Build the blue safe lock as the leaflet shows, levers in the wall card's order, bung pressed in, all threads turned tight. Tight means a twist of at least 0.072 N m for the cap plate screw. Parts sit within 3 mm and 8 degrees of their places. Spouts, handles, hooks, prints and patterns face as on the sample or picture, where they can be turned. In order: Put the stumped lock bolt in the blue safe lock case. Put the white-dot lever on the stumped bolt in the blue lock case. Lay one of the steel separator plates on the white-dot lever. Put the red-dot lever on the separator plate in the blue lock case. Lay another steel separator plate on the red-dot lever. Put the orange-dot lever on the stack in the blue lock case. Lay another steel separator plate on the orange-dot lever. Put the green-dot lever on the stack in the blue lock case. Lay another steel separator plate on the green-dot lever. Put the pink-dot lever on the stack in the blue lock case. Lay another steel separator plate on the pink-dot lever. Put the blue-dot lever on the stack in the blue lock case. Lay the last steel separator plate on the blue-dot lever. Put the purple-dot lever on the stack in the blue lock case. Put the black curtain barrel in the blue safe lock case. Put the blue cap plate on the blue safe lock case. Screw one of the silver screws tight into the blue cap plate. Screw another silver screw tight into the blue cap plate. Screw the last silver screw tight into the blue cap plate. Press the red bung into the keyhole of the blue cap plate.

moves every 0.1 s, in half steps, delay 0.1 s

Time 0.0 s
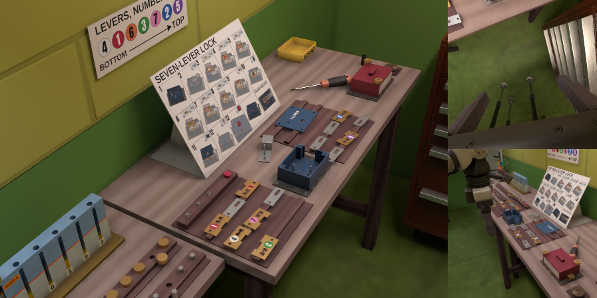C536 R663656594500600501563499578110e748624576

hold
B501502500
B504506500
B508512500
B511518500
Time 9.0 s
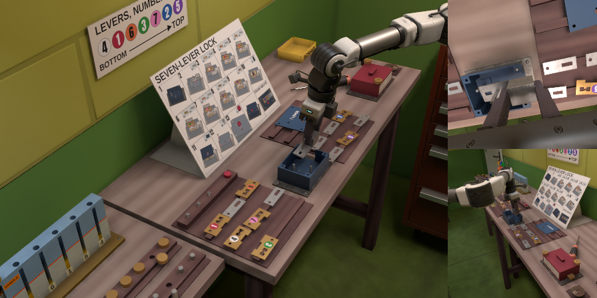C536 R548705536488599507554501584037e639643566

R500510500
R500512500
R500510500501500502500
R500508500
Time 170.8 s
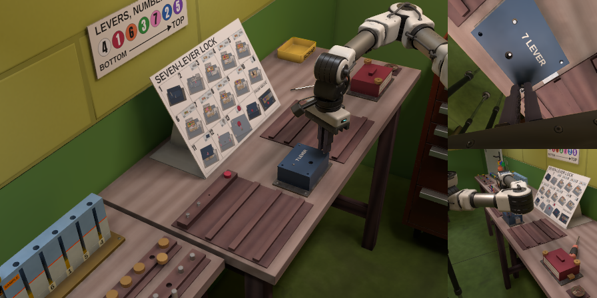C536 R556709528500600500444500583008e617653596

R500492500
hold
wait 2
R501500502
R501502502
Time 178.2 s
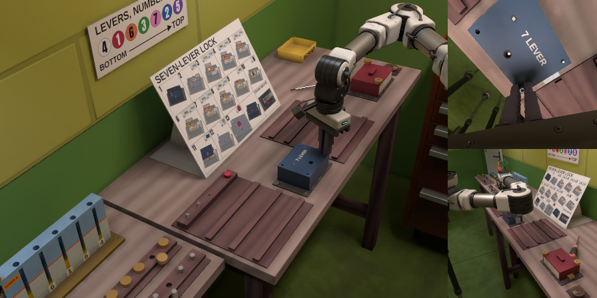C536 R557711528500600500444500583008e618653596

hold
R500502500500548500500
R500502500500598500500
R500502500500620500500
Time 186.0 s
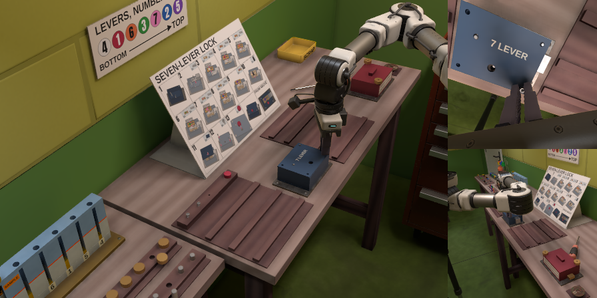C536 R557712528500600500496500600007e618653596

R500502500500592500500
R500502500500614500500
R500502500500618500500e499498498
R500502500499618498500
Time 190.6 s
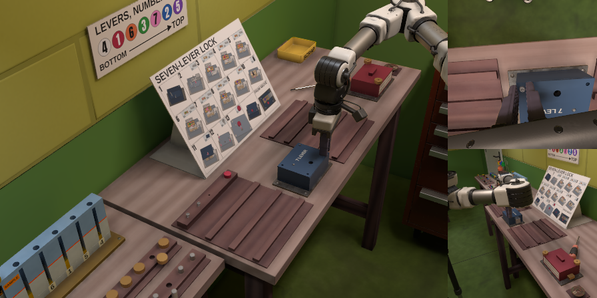C536 R557712529500600500469500405013e618646595

R500500500500382500500
R500500500500382500500
R500500500498382501500
R500500500498382501500
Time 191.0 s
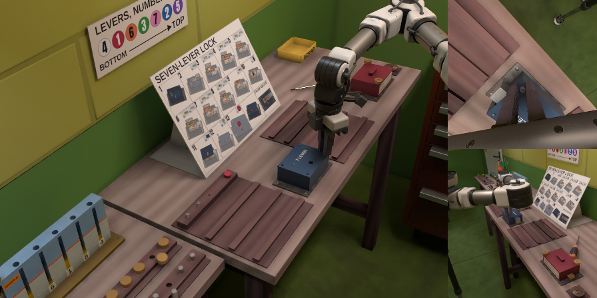C536 R557712528500600500561500421013e618648595

R500500500498382501500e504512502
R500500500501380502500
R500500500501380502500
R500500500500382500500
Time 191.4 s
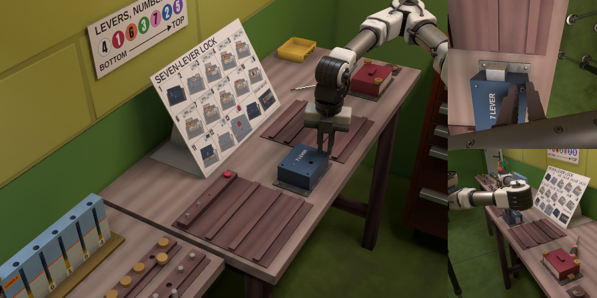C536 R557712529499600500599501484013e618649596

R500500500500382500500
R500500500498382501500e504514502
R500500500498382501500
R500500500500382500500
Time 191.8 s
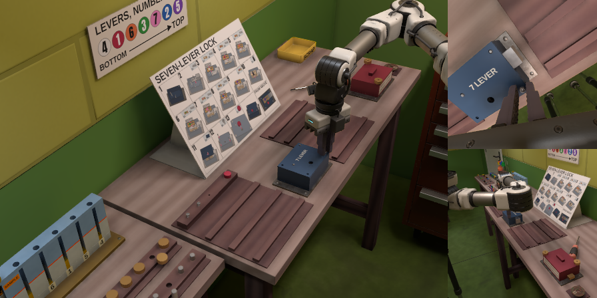C536 R557712529499600499570501571013e618651596

R500502500500380500500
R500500500500384500500
R500500500500420500500
R500500500500464500500
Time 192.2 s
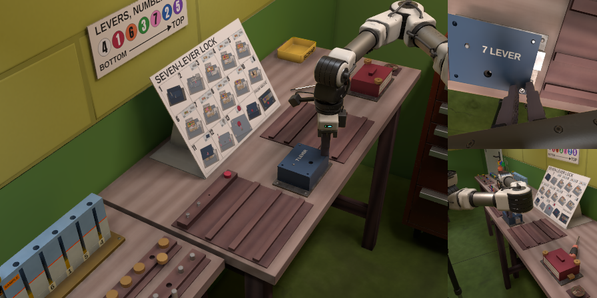C536 R557712529500600500506500600013e618651596

hold
hold
R500500500500502500487
hold
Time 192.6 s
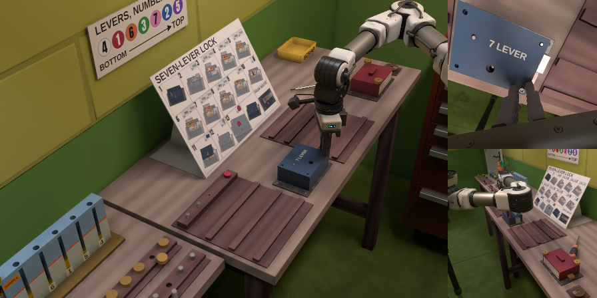C536 R557712529500600500498500600013e618651596

hold
hold
R500500500500504500500
R500500500500538500500e504504502
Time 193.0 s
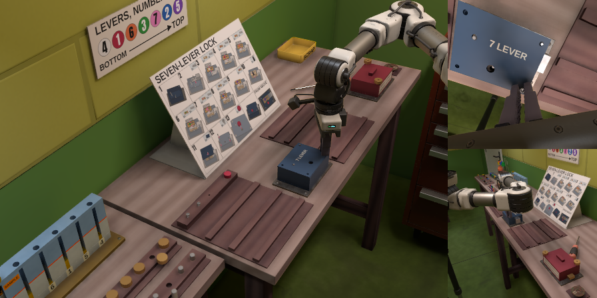C536 R557712528500600500499500600008e618651596

R500500500500584500500
R501500502502612499500
R501500502502618499500e500494500
R500500500502618499500
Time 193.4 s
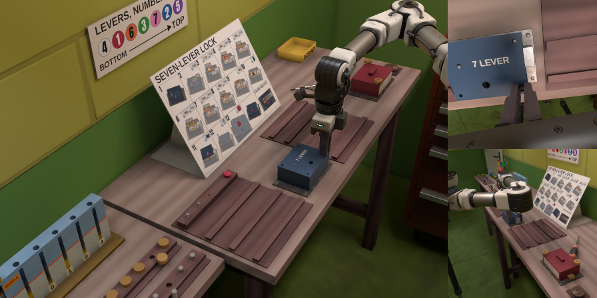C536 R557712528500600500556501583008e618651596

R500500500502618499500
R500500500502618499500e498498501
R500500500502620499500
R500500500499620498500
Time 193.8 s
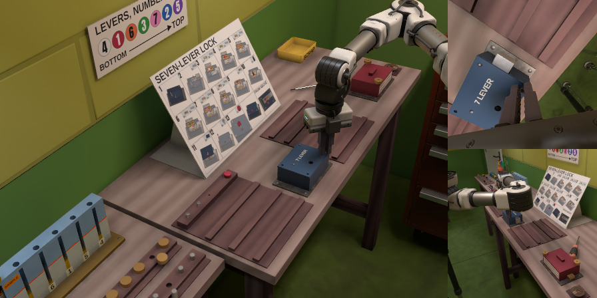C536 R557712528499600500599501513008e618650596

R500500500499618498500
R500500500502618499500
R500500500502618499500
R500500500502620499500e501494502
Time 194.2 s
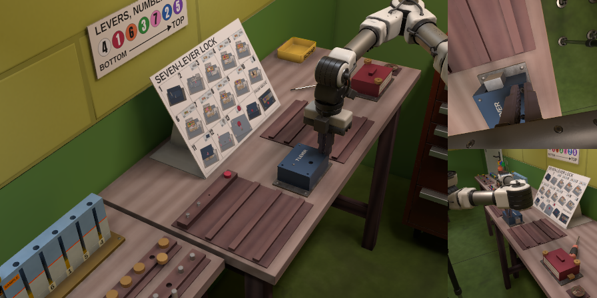C536 R557712528500600500574500433008e618649596

R500500500500620500500
R500500500500618500500
R500500500502618499500
R500500500501620497500e497496499
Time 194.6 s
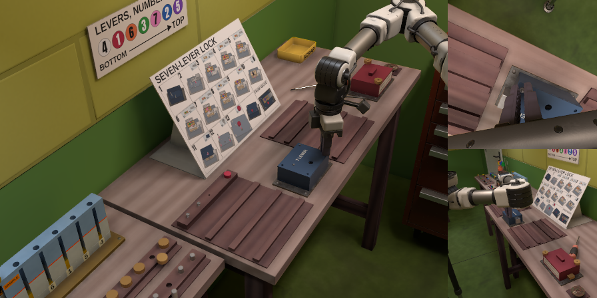C536 R557712528500600500498500400008e618647595

R500500500501620497500
R498500501500618500500
R498500501502618499500
R499500503502618499500
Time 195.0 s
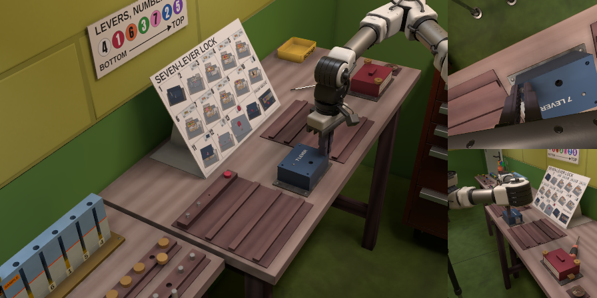C536 R557712528500600499417500445008e618645595

R501500502502620499500e502492499
R501500502502620499500
R501500502502616499500
R501500502502580499500
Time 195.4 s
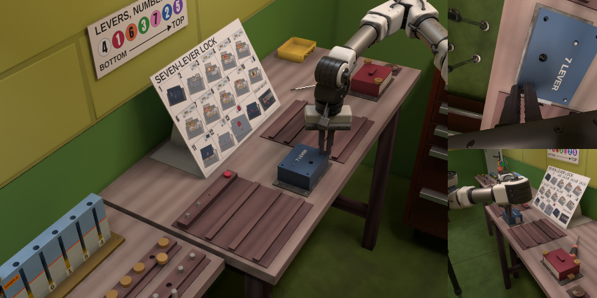C536 R557712528500600499401500517008e618643595

R501500502502534499500
hold
hold
R501500502502500499510
R501500502500500500505
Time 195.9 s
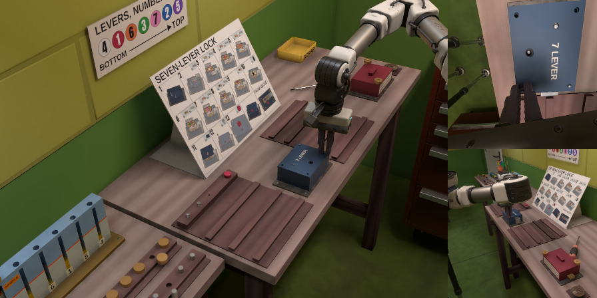C536 R557712528499600500409500541008e618642595

hold
hold
hold
hold
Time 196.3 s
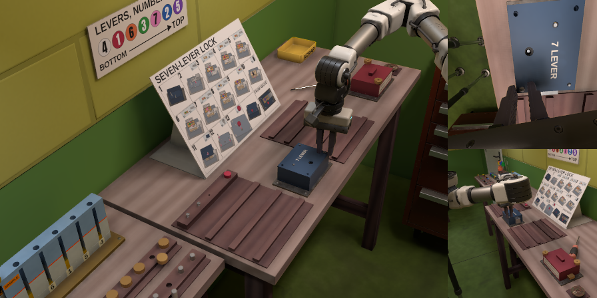C536 R557712529499600499409500541013e619642595

R500500500502496499500
R500500500500460500500
R500500500500416500500
R500500500500390500500e501518504
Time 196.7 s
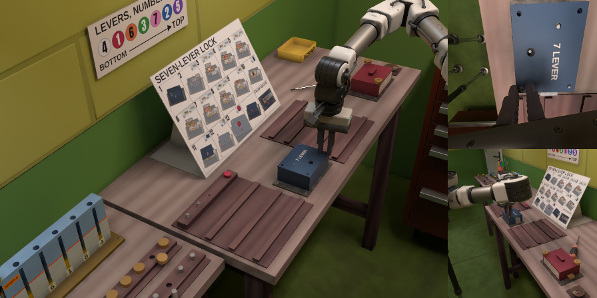C536 R557712529500600500403500523013e618642595

R500500500500382500500
R500500500498382501500
R500500500498382501500
R500500500498382501500
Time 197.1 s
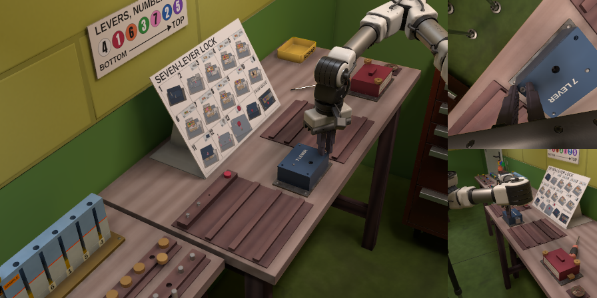C536 R557712529500600500418500443013e618645595

R500500500501380502500
R500500500501380502500
R500500500500382500500
R500500500498382501500e500518500
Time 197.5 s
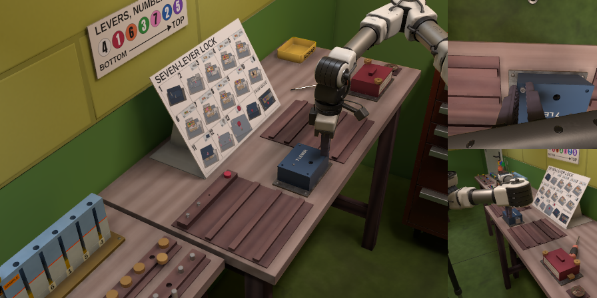C536 R557712529500600501479501402013e618646595

R500500500498382501500
R500500500498382501500
R500500500500382500500
R500500500500380500500
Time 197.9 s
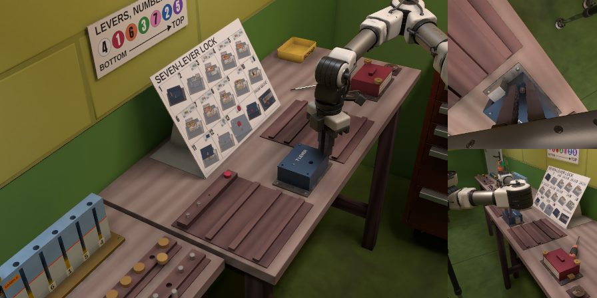C536 R557712529500600500568500427013e618649596

R500500500498380501500
R500500500498382501500
R500500500498382501500
R499500498500382500500e499510503
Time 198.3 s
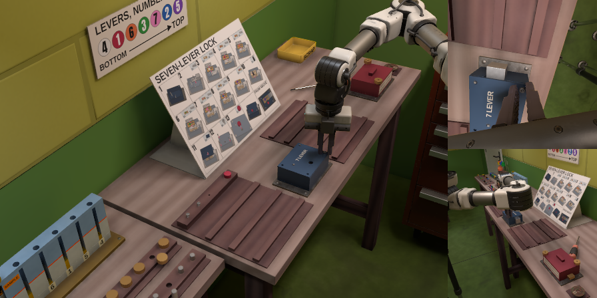C536 R557712529500600500600500504013e618650596

R500500500501382502500
R500500500499380503500
R500500500498380501500
R500500500500382500500
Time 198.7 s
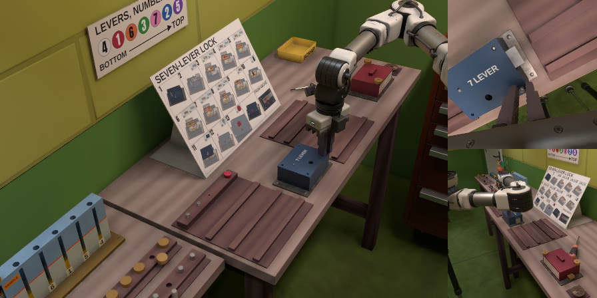C536 R557712528499600500570501571013e618651596

R500500500500386500500
R500500500500420500500
R500500500500464500500
hold
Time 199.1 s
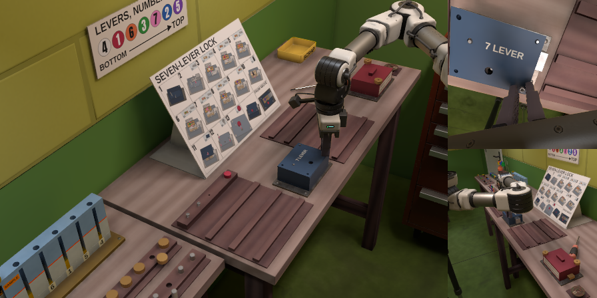C536 R557712528500600500502500600013e618652596

hold
R500500500500502500487
hold
hold
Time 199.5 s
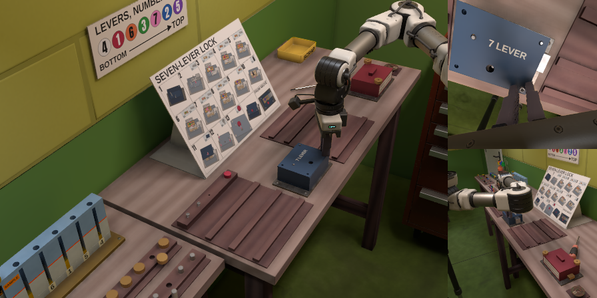C536 R557712528500600500499500600013e618652596

hold
R500500500500502500500
R500500500500538500500e500508500
R500500500500584500500
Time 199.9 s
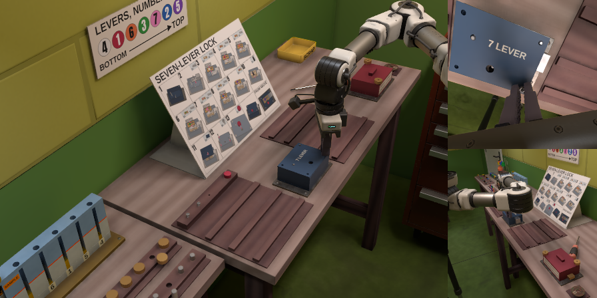C536 R557712528500600500509500600008e618652596

R500500500502612499500
R500500500502618499500
R500500500502618499500
R500500500500618500500
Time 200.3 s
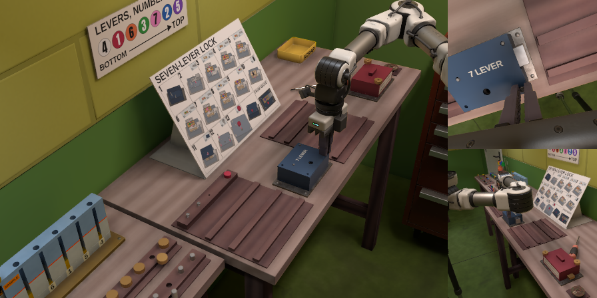C536 R557712528500600500573500569008e618651596

R501500502500618500500e502496499
R501500502501618497500
R501500502501618497500
R501500502502618499500e496496498
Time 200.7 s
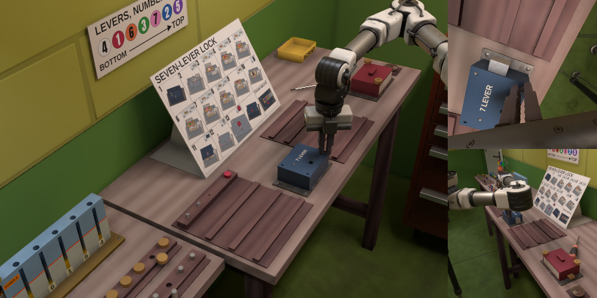C536 R557712528500600500598500480008e618649596

R501500502502620499500
R501500502502620499500
R501500502502618499500
R501500502501618497500
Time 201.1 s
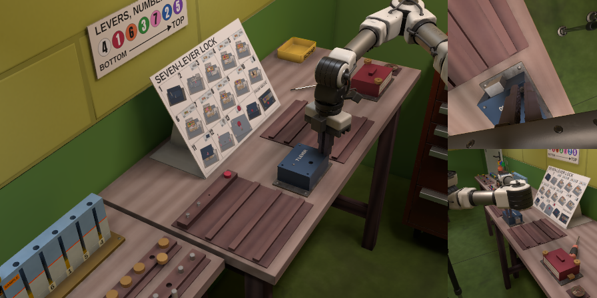C536 R557712528499600500549500413008e618648596

R501500502501618497500
R503500501502618499500e500498500
R503500501502618499500
R503500501501618497500
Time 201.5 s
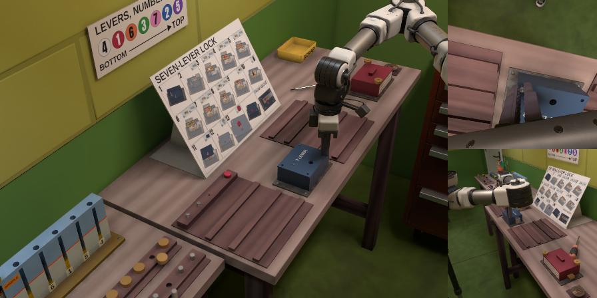C536 R557712528500600500477500403008e618647595

R503500501501620497500
R502500499501620497500
R502500499502618499500
R502500499501618497500e500494500
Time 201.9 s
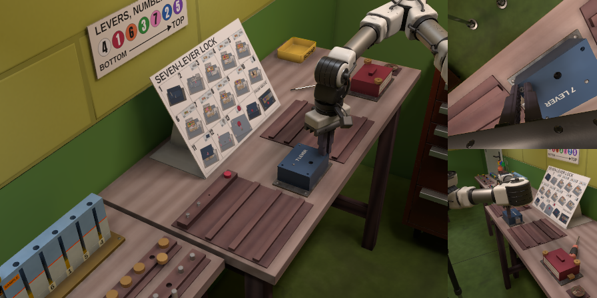C536 R557712529500600500407500464008e618644595

R502500499501618497500
R502500499501616497500
R502500499500580500500
R500500500500534500500
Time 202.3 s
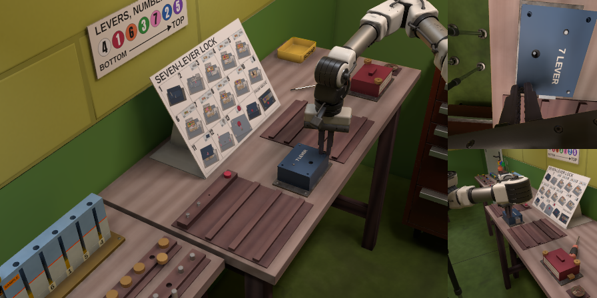C536 R557712529500600500406500534008e618642595

hold
hold
R500500500500500500510
R500500500500500500505
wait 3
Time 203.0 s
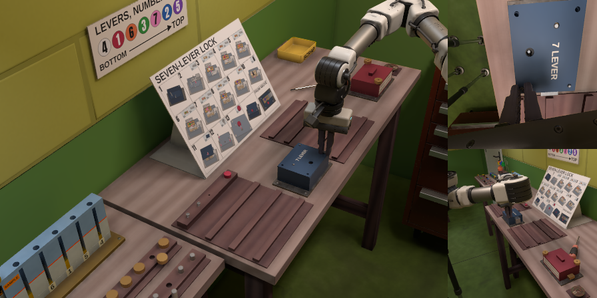C536 R557712529500600500409500540013e618642595

hold
R500500500500482500500
R500500500500440500500
R500500500500402500500
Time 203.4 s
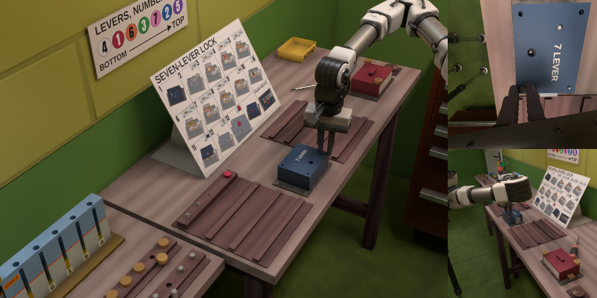C536 R557712529500600500403500523013e618642595

R500500500498384501500e501516502
R500500500498382501500
R500500500500382500500
R500500500500382500500
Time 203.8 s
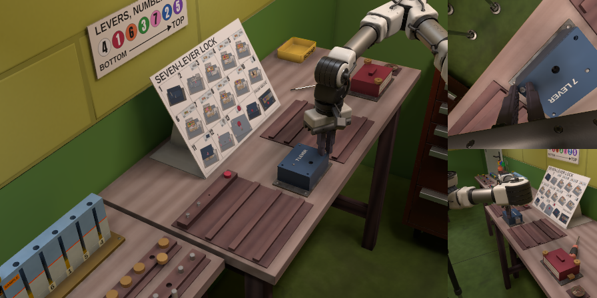C536 R557712529500600500412500452013e618644595

R500500500498382501500
R500500500499382503500e505516504
R500498500499382503500
R500500500500382500500
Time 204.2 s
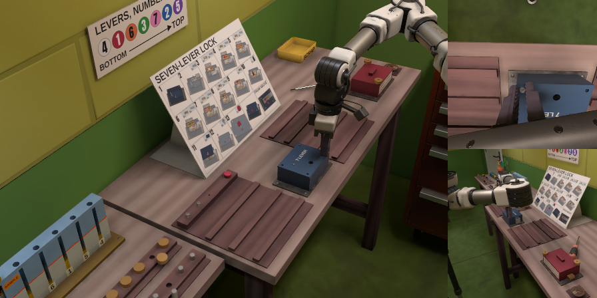C536 R557712528500600500489500401013e618647595

R500500500500382500500
R500500500498382501500
R500500500498382501500
R500500500500382500500
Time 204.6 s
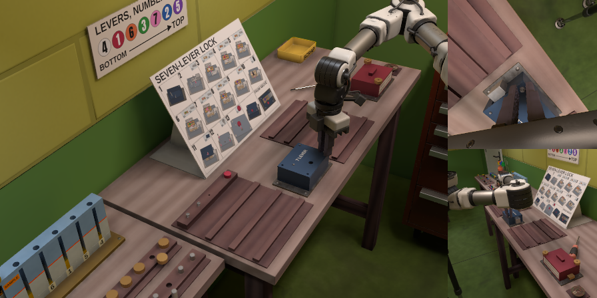C536 R557712528500600500568500426013e618648596

R500500500500382500500
R500500500498382501500
R500500500498382501500e505514504
R500500500498382501500
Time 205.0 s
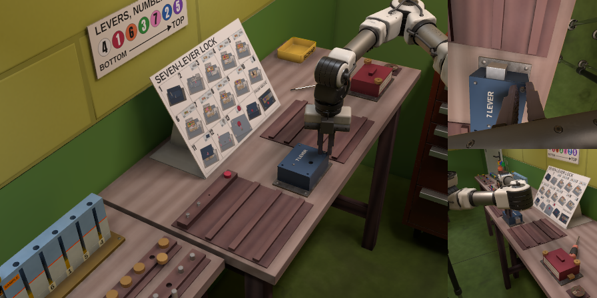C536 R557712529500600500600500503013e618650596

R500500500499382503500
R500500500501382502500
R500500500500380500500
R500500500500380500500
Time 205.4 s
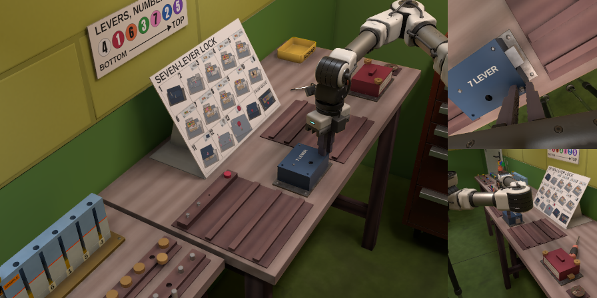C536 R557712528499600500571500570013e618651596

R500500500498382501500
R500500500498400501500e499508498
R500500500500444500500
hold
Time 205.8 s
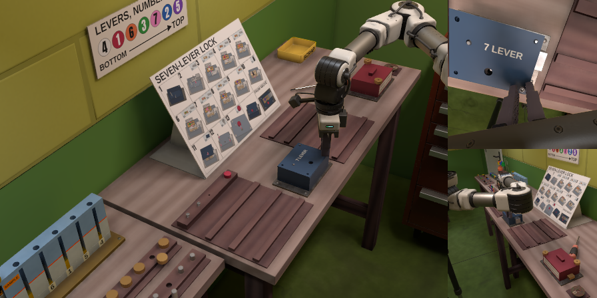C536 R557712528500600500502501600013e618652596

hold
R500500500500500500487
hold
hold
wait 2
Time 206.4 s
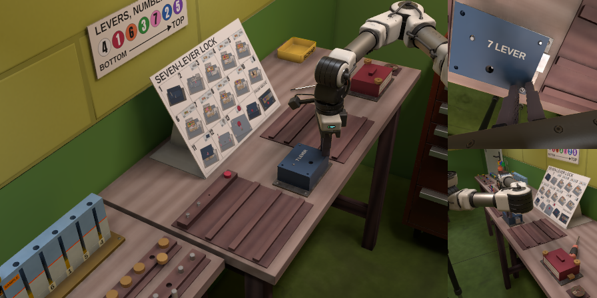C536 R557712528500600500501500600008e618652596

hold
R500500500500504500500
R500500500500538500500
R500500500500580500500e499502498
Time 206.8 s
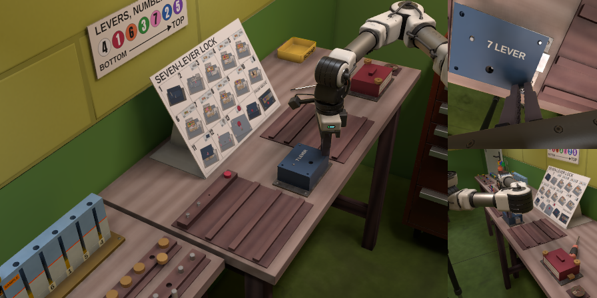C536 R557712528500600500511500599008e618652596

R500500500502606499500
R500500500502614499500
R500500500502614499500
R500500500502614499500
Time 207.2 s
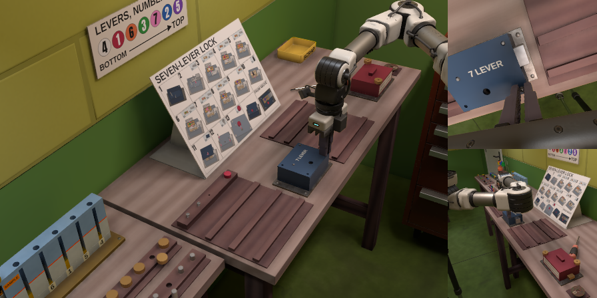C536 R557712528500600500579500562008e618651596

R501500502502614499500
R501500502500616500500e502500499
R501500502499616498500
R501500502501614497500
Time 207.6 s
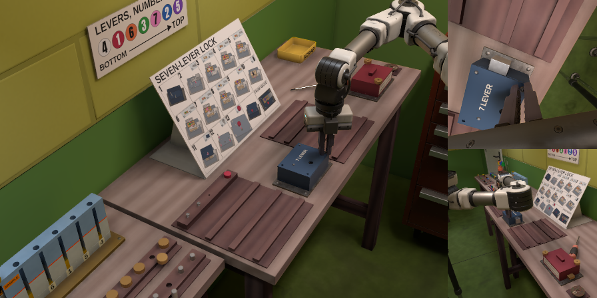C536 R557712528499600500600501494008e618650596

R501500502501614497500
R501500502502616499500
R501500502502616499500e500496500
R501500502501614497500
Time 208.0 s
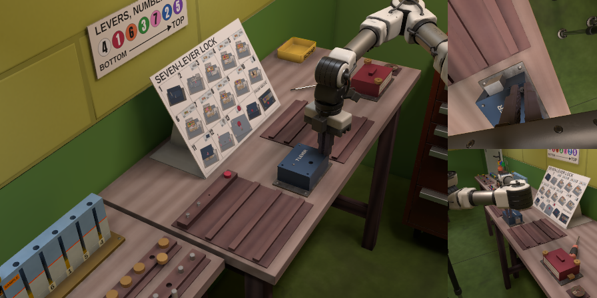C536 R557712528499600500554500416008e618648596

R501500502501614497500
R501500502502614499500
R503500501502614499500
R503500501501614497500e499492498
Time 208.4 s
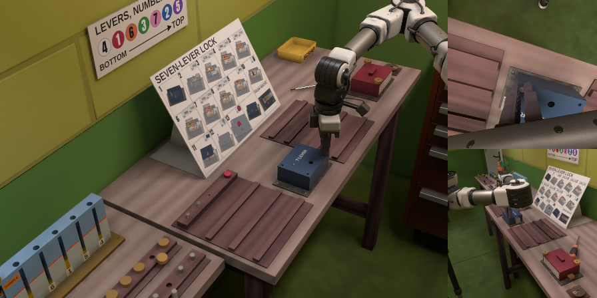C536 R557712528499600500476499403008e618646595

R503500501501616497500
R503500501501614497500
R502500499501600497500e496494498
R502500499501584497500
